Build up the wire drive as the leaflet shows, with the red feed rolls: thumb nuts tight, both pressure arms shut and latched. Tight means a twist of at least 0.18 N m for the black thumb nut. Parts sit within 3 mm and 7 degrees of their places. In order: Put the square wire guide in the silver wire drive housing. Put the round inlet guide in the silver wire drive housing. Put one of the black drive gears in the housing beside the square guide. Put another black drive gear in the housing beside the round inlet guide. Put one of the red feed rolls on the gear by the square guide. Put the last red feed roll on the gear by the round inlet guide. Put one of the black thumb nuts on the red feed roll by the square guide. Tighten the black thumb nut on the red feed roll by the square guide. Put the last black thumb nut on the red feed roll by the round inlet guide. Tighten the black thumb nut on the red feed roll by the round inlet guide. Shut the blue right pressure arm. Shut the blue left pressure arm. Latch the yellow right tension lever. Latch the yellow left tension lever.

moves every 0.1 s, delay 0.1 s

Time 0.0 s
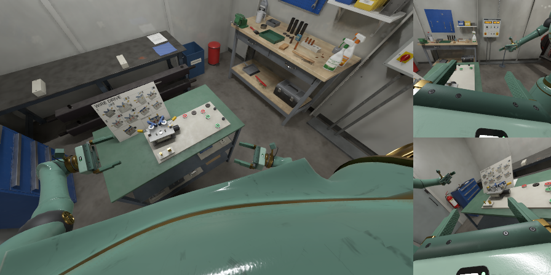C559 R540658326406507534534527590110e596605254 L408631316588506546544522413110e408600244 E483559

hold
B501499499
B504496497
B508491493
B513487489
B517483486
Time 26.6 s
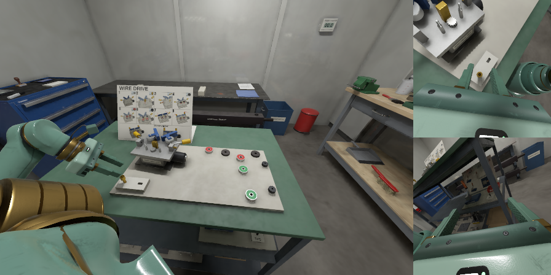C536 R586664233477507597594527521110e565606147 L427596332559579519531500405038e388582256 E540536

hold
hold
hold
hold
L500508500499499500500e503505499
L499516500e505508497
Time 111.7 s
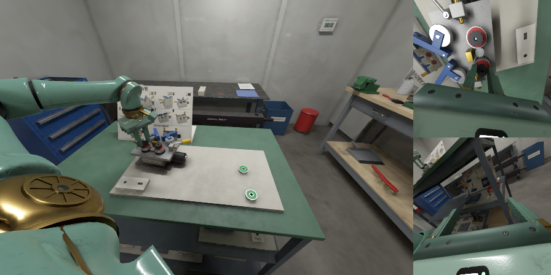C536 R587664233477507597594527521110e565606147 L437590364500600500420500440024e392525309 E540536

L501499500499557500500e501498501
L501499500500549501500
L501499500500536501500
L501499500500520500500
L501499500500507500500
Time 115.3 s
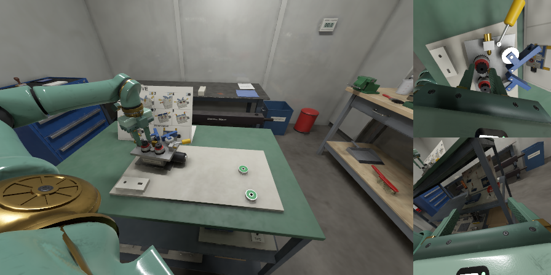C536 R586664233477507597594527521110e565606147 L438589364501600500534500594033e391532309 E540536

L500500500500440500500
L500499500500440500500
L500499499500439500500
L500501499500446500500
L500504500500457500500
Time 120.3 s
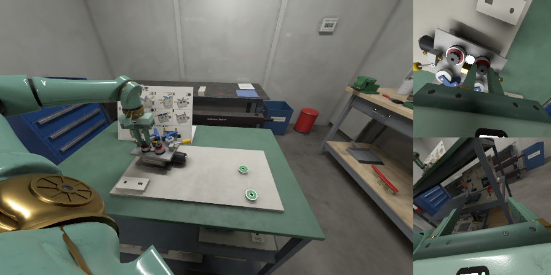C536 R587664233477507597594527521110e565606147 L438590364500600500400500503024e393523309 E540536

L501499500500500500509
hold
hold
L499498499500498500500
L499497499500495500500
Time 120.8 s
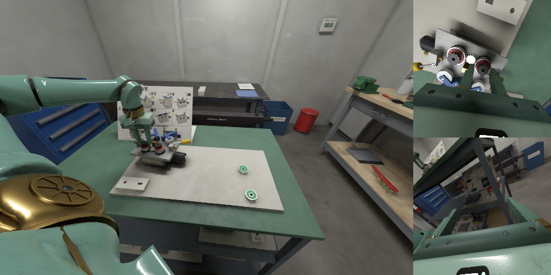C536 R586664233477507597594527521110e565606147 L438590364500600500400500501033e393523309 E540536

L500496500500487500500
L500497500500477500500e499504500
L499498500500464500500
L499499500500451500500
L500500500500443500500
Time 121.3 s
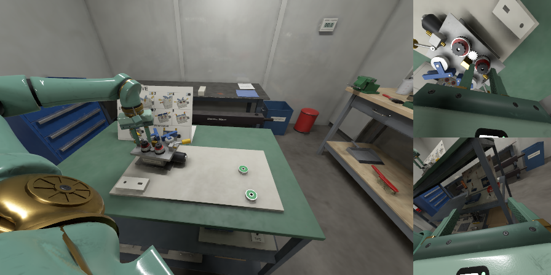C536 R586664233477507597594527521110e565606147 L437589364500600500413500451033e392524309 E540536

L500500499501441500500e498507500
L500500499501440500500
L500499500501439499500
L500500500500439499500
L500500500500440500500
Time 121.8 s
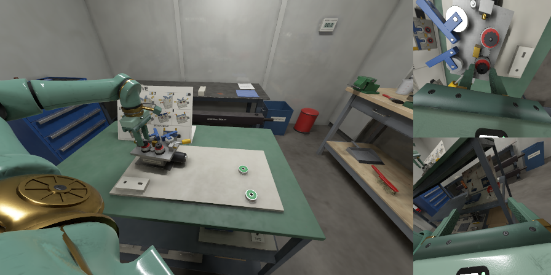C536 R586664233477507597594527521110e565606147 L437589364500600500504500400033e391526309 E540536

L500500500500440500500e499507501
L500500500501440500500
L500500499501440499500
L500499499500440500500
L500499500500440500500
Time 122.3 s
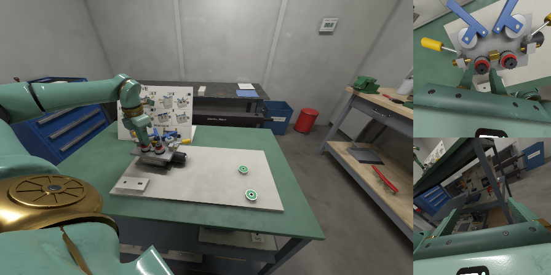C536 R586664233477507597594527521110e565606147 L437589364500600500591500458033e391529309 E540536

L500500500500440500500e499507501
L499500500500440499500
L499500500501440500500
L500500499500440500500
L501499499500439500500
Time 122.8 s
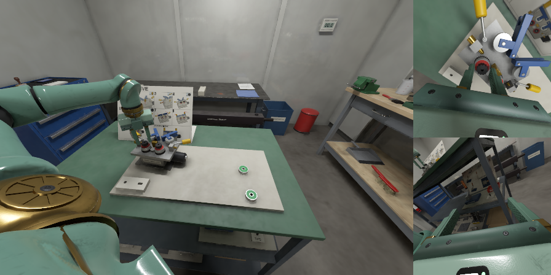C536 R586664233477507597594527521110e565606147 L437589364500600500578500562033e391531309 E540536

L500499500500440500500
L500500500500440500500e499506500
L500500500500441500500
L500500500500440500500
L499500499500439500500
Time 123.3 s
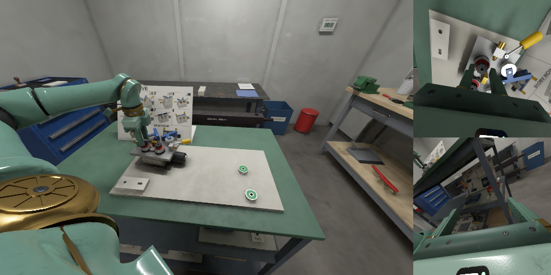C536 R586664233477507597594527521110e565606147 L437589364500600499469500595033e390533309 E540536

L500500499501440500500
L500501500501446500500
L500503500500456499500e499506500
L500503500500471499500
L500502500500487500500
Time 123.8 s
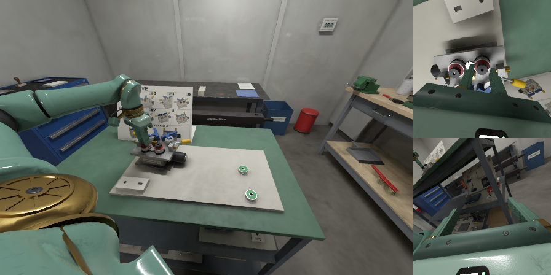C536 R586664233477507597594527521110e565606147 L437590364500600500411500546033e390535309 E540536

hold
hold
hold
L500499499500501500467
hold
hold
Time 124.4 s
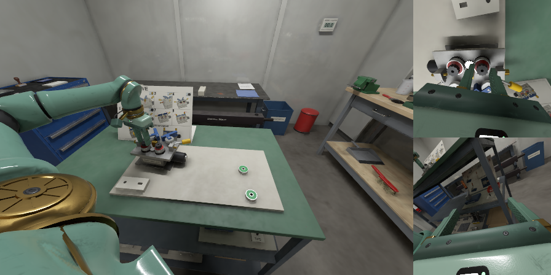C536 R586664233477507597594527521110e565606147 L437590364500600500411500546025e390535309 E540536

hold
L500500500500506500500
L500500500500519500500
L500500500500533500500
L500500500500546500500
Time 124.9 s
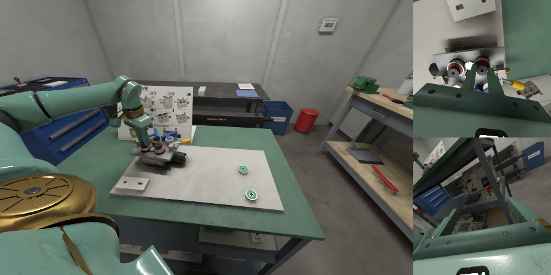C536 R586664233477507597594527521110e565606147 L437590364500600500426500567025e390534309 E540536

L500500500500554500500
L500500500500557500500
L500500500500556500500e500499500
L500500500499557501500
L500500500500556501500
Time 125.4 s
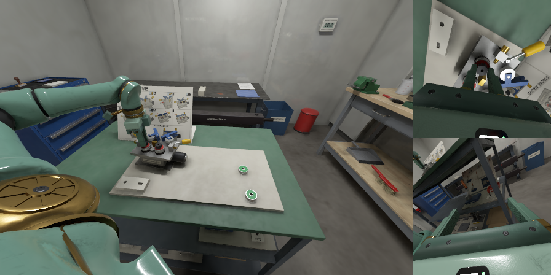C536 R587665234477507597594527521110e565606147 L438590364500600500518500598025e390533309 E540536

L500500500500556500500
L500500500500557500500
L500500500500557500500e500500500
L500500500500557500500
L500499500500556500500
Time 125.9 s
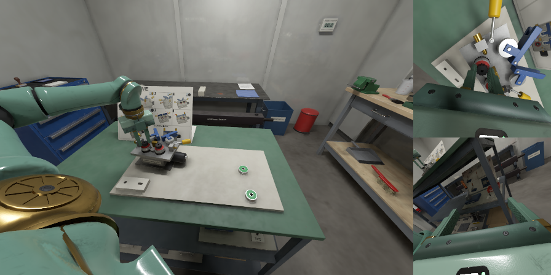C536 R586665234477507597594527521110e565606147 L437590364500600500590500544025e390532309 E540536

L500499500500556501500
L500499500500557501500
L500499500500556500500
L500499500500556500500
L500499500500556501500e501500501
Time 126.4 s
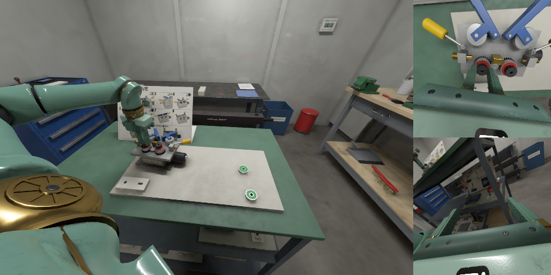C536 R587665234477507597594527521110e565606147 L437591364500600500584500446025e391528309 E540536

L500499500500556501500
L500499500500557500500
L500499500500556500500
L500499500500556500500
L500499500500556500500e501497500
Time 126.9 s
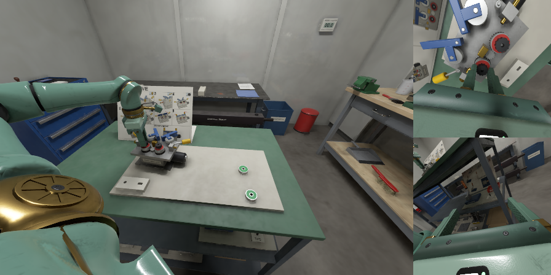C536 R586664233477507597594527521110e565606147 L437590364500600500487500401025e391526309 E540536

L500499500500557500500
L500499500500556501500
L500499500500557501500
L500499500500557501500e501498501
L500499500499551500500
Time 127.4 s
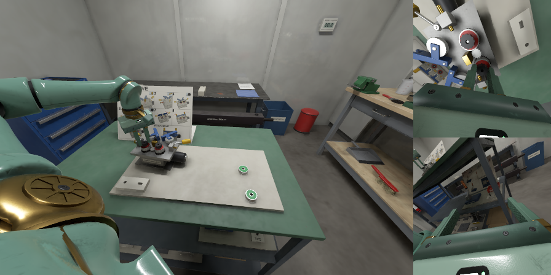C536 R586664233477507597594527521110e565606147 L437590364500600500412500452025e392524309 E540536

L500499500499540500500
L500499500500526501500
L500499500501513501500
hold
L500499500500500500500
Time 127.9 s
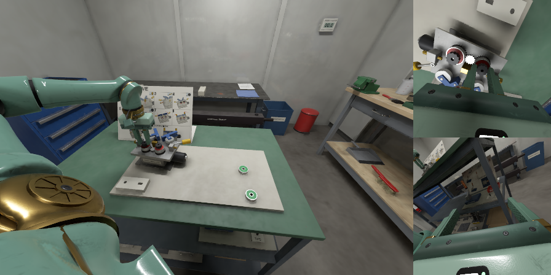C536 R586664233477507597594527521110e565606147 L437591364500600500400500503024e392523309 E540536

hold
L500499500500500500510
L500499500500500500508
hold
hold
L500499499500498500500
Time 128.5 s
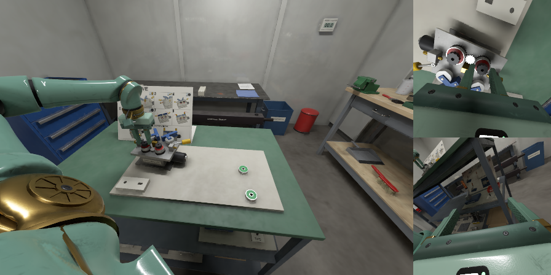C536 R586665233477507597594527521110e565606147 L437590364500600500400500503032e392524309 E540536

L500497499500495500500
L500495500500489500500
L500496500500479500500
L500498500500466500500
L500499500500454499500e498505499
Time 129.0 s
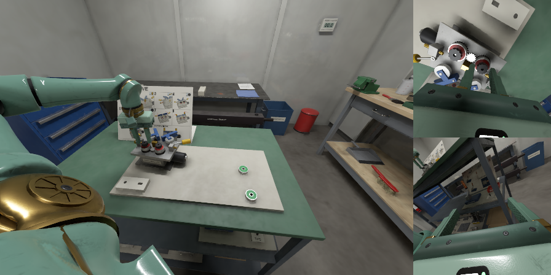C536 R586665233477507597594527521110e565606147 L437589364500600500404500471032e392524309 E540536

L500499500501447499500
L500500499500445500500
L500500499500444500500e499506501
L500500500500444500500
L500499500501444500500
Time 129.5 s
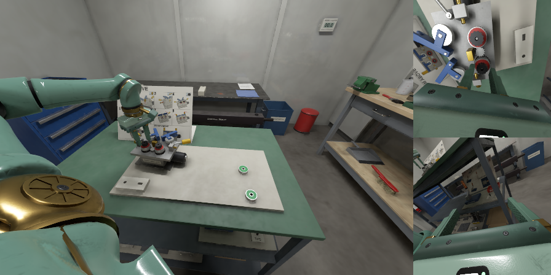C536 R586664233477507597594527521110e565606147 L437589364500600500472500404032e392526309 E540536

L500499500501444500500
L500500499500444499500
L500500499500444499500e498508500
L500500500500444500500
L500500500501444500500
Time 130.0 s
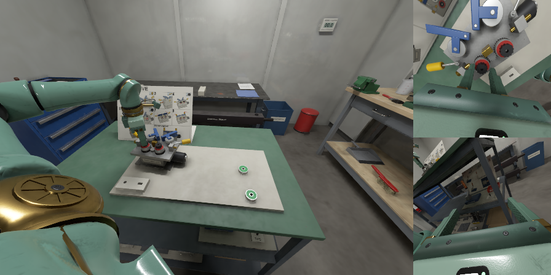C536 R587664233477507597594527521110e565606147 L438589364500600500568499427032e391529309 E540536

L500501500500450500500
L500503500500459500500
L500504500500473500500
L500502500500488500500
hold
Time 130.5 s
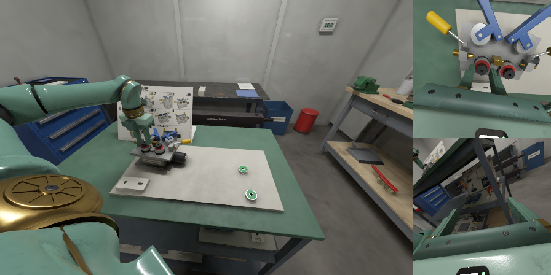C536 R586664233477507597594527521110e565606147 L438590364500600500598500480032e391530309 E540536

hold
hold
L500500499500500500467
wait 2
L499499500
hold
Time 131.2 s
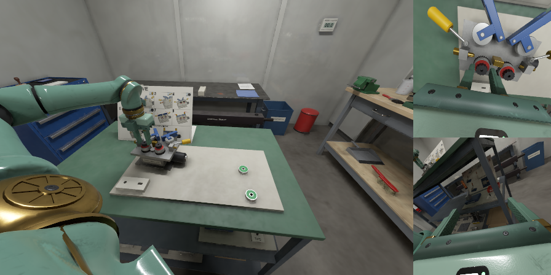C536 R586664233477507597594527521110e565606147 L438590364500600499598500480032e391530309 E540536

hold
hold
hold
L500500500500507500500
L500500500500519500500
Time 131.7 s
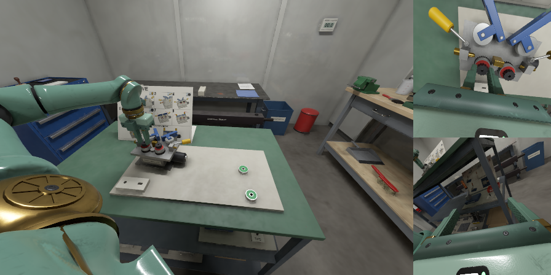C536 R586664233477507597594527521110e565606147 L437590364500600500596500473024e391530309 E540536

L500500500500533500500
L500500500500545500500e500498499
L500500500500553500500
L500500500500556500500
L500500500500557500500e500498500
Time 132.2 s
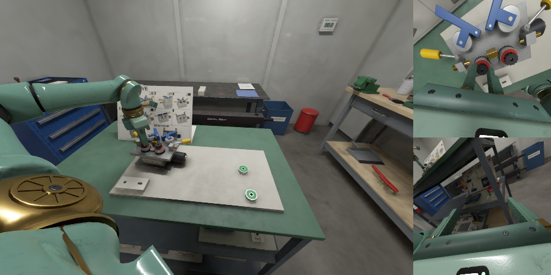C536 R586664233477507597594527521110e565606147 L437590364500600500540500409024e391528309 E540536

L500500500500556500500
L500500500500556500500
L500500500500555501500
L500500500500550501500
L500500500500541500500
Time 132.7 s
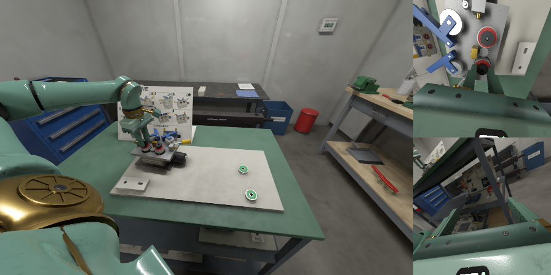C536 R586665234477507597594527521110e565606147 L437590364500600500448500414024e392526309 E540536

L500499500499528500500e500501500
L500499500500513500500
hold
hold
L500500500500501500500
hold
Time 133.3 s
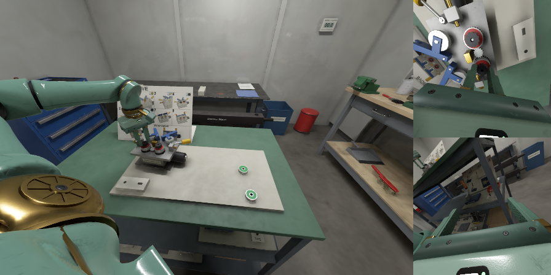C536 R586664233477507597594527521110e565606147 L437590364500600500434500425025e392526309 E540536

hold
L500499500500508500500
L500499499500517500500
L500499499500525500500
L500499499500530500500
L500499500500528500500
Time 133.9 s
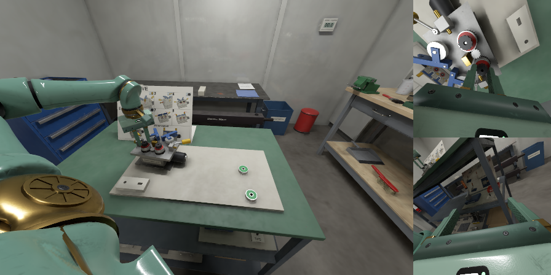C536 R586664233477507597594527521110e565606147 L437590364501600500411500454025e392524309 E540536

L500499500500521500500
L500500500500512500500
hold
hold
L500500500500501500510
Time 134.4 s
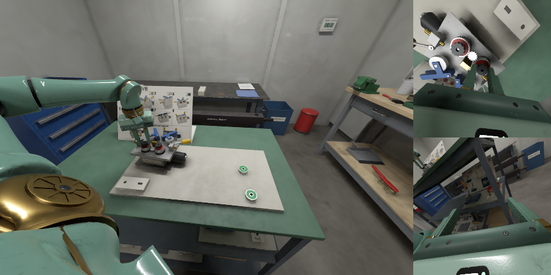C536 R586664233477507597594527521110e565606147 L437590364500600500406500467025e392524309 E540536

L500500500500501500508
hold
hold
L500497499500499500500
L500488499501496500500
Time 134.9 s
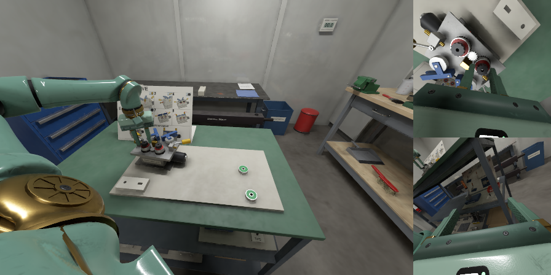C536 R586664233477507597594527521110e565606147 L437589364500600500406500467033e392524309 E540536

L501479502502490500527e498497496
L504479509505476498500e499504500
L508484518507462496500
L511492525508455494500
L513498527508454493500
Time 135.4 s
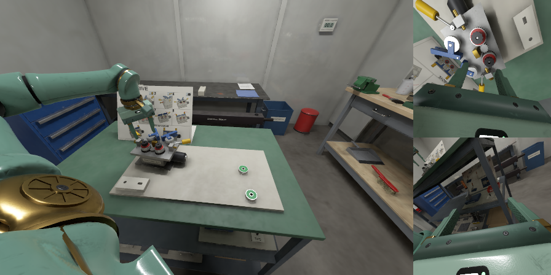C536 R586664233477507597594527521110e565606147 L440581371503600509433509427060e392526310 E540536

L513499527508454492500
L513499526508455490500
L513499526508455488500
L512500525507455487500
L512502525507455485500
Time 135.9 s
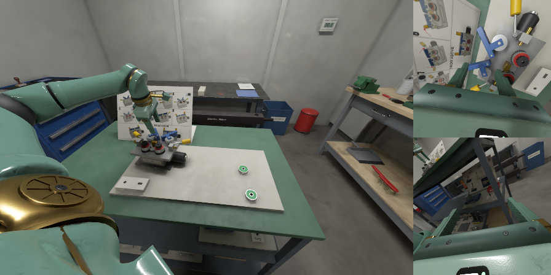C536 R586664233477507597594527521110e565606147 L447581385506597526512525404060e396535317 E540536

L511505524507455484500
L510509522507457482500
L509515520506457481500
L508522516506458479500
L506526512505460479500
